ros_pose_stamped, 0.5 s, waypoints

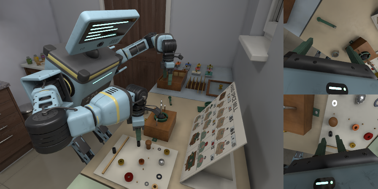R 456 -164 78, 1 0 -100, 51 -86 0, 31. L 463 258 182, 0 -1 -100, 50 -87 1, 110. Base. Camera 704 -645 577, -37 80 -48, 91 41 -3
right_pose: {position: {x: 0.4557, y: -0.1636, z: 0.0777}, orientation: {x: 0.965, y: 0.264, z: 0.002, w: 0.001}}
right_gripper: {position: 0.0314}
left_pose: {position: {x: 0.4633, y: 0.2583, z: 0.1825}, orientation: {x: 0.966, y: 0.260, z: -0.001, w: 0.003}}
left_gripper: {position: 0.1100}
base: {forward: 0.0000, left: 0.0000, turn_left: 0.000}

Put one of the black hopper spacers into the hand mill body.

right_pose: {position: {x: 0.4557, y: -0.1632, z: 0.0331}, orientation: {x: 0.965, y: 0.263, z: 0.000, w: 0.001}}
left_pose: {position: {x: 0.4636, y: 0.2586, z: 0.1822}, orientation: {x: 0.966, y: 0.260, z: -0.001, w: 0.003}}
base: {forward: 0.0000, left: 0.0001, turn_left: 0.000}
